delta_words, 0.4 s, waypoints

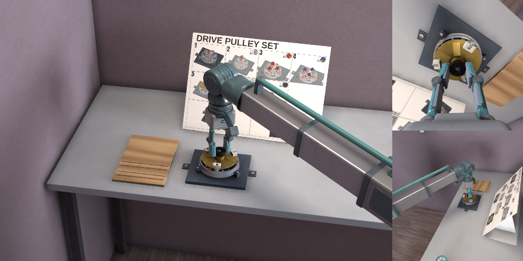R 62 1105 1466, 0 100 0, -93 0 -37, 31. Base. Camera 1185, 0 58 82, 100 0 0

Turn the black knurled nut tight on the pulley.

R cw 25 close 31 B500500500
